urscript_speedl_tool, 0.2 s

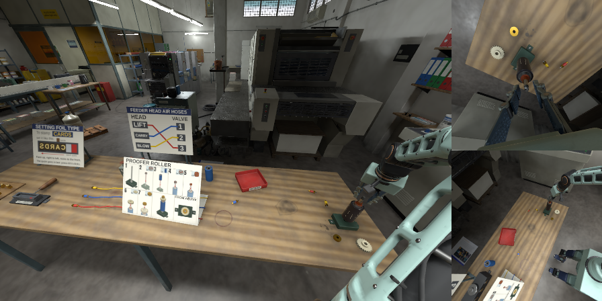R 589 521 419, 24 94 24, -68 -1 73, 35. Base. Camera 730, 0 56 83, 100 0 0

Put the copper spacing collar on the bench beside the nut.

speedl(in_tool([0.032, 0.000, 0.083, 0.00, 0.00, 0.00]), a=5)
rq_move(191)
set_base([0.000, 0.000, 0.00])
